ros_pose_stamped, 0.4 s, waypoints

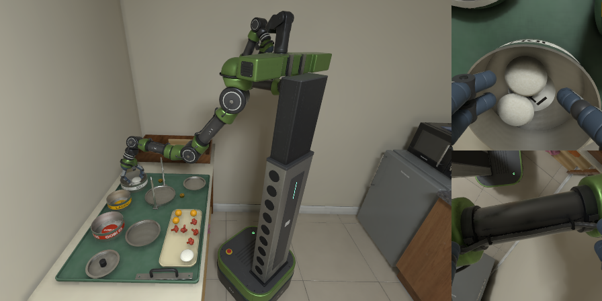R 276 -196 1513, 0 0 -100, 100 0 0, 126, tips 0 -75 146, 12 74 147, -12 74 147. L 553 575 901, -1 -13 -99, 8 99 -13, 58, tips 0 38 145, 12 -37 147, -12 -37 146. Base. Camera -605 895 1697, 65 -59 -48, -66 -75 3
right_pose: {position: {x: 0.2760, y: -0.1959, z: 1.5134}, orientation: {x: -0.707, y: -0.707, z: 0.002, w: 0.001}}
right_gripper: {position: 0.1261}
right_thumb: {thumb_x: 0.0000, thumb_y: -0.0748, thumb_z: 0.1456}
right_index: {index_x: 0.0115, index_y: 0.0736, index_z: 0.1467}
right_middle: {middle_x: -0.0115, middle_y: 0.0736, middle_z: 0.1467}
left_pose: {position: {x: 0.5534, y: 0.5746, z: 0.9008}, orientation: {x: -0.042, y: -0.997, z: 0.067, w: 0.001}}
left_gripper: {position: 0.0578}
left_thumb: {thumb_x: 0.0000, thumb_y: 0.0379, thumb_z: 0.1453}
left_index: {index_x: 0.0115, index_y: -0.0370, index_z: 0.1467}
left_middle: {middle_x: -0.0115, middle_y: -0.0369, middle_z: 0.1463}
base: {forward: 0.0000, left: 0.0000, turn_left: 0.000}

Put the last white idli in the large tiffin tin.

right_pose: {position: {x: 0.2755, y: -0.1958, z: 1.5136}, orientation: {x: -0.707, y: -0.707, z: 0.001, w: 0.001}}
left_pose: {position: {x: 0.4043, y: 0.6188, z: 0.9364}, orientation: {x: 0.155, y: -0.986, z: 0.056, w: 0.002}}
left_gripper: {position: 0.0581}
left_thumb: {thumb_x: 0.0000, thumb_y: 0.0375, thumb_z: 0.1453}
left_index: {index_x: 0.0115, index_y: -0.0374, index_z: 0.1468}
left_middle: {middle_x: -0.0115, middle_y: -0.0367, middle_z: 0.1463}
base: {forward: 0.0000, left: -0.0001, turn_left: 0.000}
